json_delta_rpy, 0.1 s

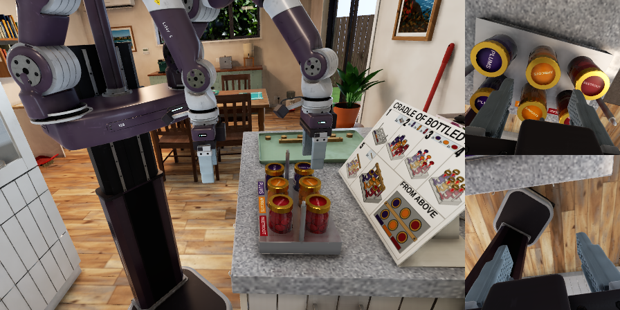R 331 19 186, -1 0 -100, 67 -75 0, 80. L 508 213 189, 1 0 -100, 68 -73 0, 68. Base. Camera 760 -334 480, -63 65 -43, 73 68 -6

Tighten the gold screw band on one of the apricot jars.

{"right": {"position": {"x": 1.8, "y": 2.4, "z": -0.4}, "rotation": {"roll": 1.0, "pitch": -1.2, "yaw": 0.0}}, "left": {"position": {"x": 0.0, "y": 0.0, "z": -4.4}}}
